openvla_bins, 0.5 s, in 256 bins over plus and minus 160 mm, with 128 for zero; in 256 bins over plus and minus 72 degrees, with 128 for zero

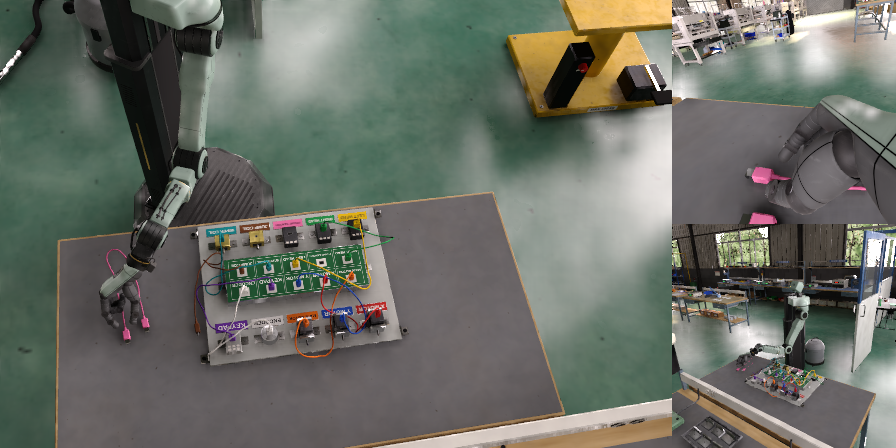R -603 275 1994, 11 94 32, -97 17 -19, 15, tips 19 32 149, 21 80 150, 8 52 90, -13 49 80. Base. Camera 2754, 8 -48 -87

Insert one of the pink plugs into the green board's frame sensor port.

131 150 131 129 126 124 33 128 128 128 128 128 128 128 128 128 128 128 128 128 128 128
